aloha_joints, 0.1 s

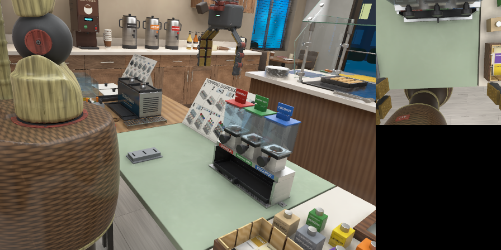R joints 28 -5 25 105 0 55 -18, 439 -215 1204, 0 0 -100, -17 -98 0, 131. Torso joints 334. Base. Camera -195 -728 1337, 67 65 -36, 72 -69 8
[0.489, -0.088, 0.438, 1.825, 0.005, 0.968, -0.317, 1.00, 0.334, 0.000, 0.000, 0.000]

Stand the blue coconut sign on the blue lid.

done
